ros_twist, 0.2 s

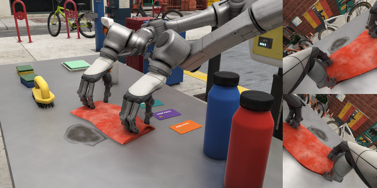R 798 -154 23, 0 0 -100, 96 29 0, 47, tips 13 19 134, 25 83 136, 6 82 135, -11 80 131. L 763 52 24, 0 0 -100, -97 -23 0, 47, tips 13 -19 134, 25 -82 136, 6 -82 135, -11 -81 131. Camera 1106 668 374, -47 -81 -35, -87 50 0

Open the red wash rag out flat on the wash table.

right_twist: {linear: {x: 0.012, y: 0.007, z: 0.000}, angular: {x: 0.00, y: 0.00, z: 0.00}}
right_gripper: {position: 0.028}
right_thumb: {thumb_x: 0.001, thumb_y: 0.005, thumb_z: 0.000}
right_index: {index_x: 0.000, index_y: -0.011, index_z: 0.000}
right_middle: {middle_x: 0.000, middle_y: -0.013, middle_z: 0.000}
right_ring: {ring_x: 0.000, ring_y: -0.017, ring_z: 0.000}
left_twist: {linear: {x: 0.013, y: 0.002, z: -0.004}, angular: {x: 0.00, y: 0.00, z: 0.00}}
left_gripper: {position: 0.028}
left_thumb: {thumb_x: 0.001, thumb_y: -0.007, thumb_z: 0.000}
left_index: {index_x: 0.000, index_y: 0.014, index_z: 0.000}
left_middle: {middle_x: 0.000, middle_y: 0.014, middle_z: 0.000}
left_ring: {ring_x: 0.000, ring_y: 0.017, ring_z: 0.000}
